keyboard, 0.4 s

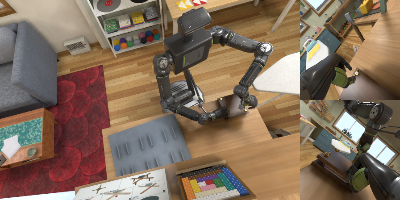R 386 1326 462, 57 79 21, 75 -61 27, 0, tips 21 44 80, 17 51 125, 6 44 74, -10 40 67, -22 38 60. L 523 1276 465, 0 100 0, -97 0 26, 11, tips 15 -28 124, 15 -64 126, 6 -43 74, -10 -40 66, -22 -39 59. Base. Camera 2226, -12 91 40, 99 14 0

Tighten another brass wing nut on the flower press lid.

L> d4 f9 s2 q3 x1
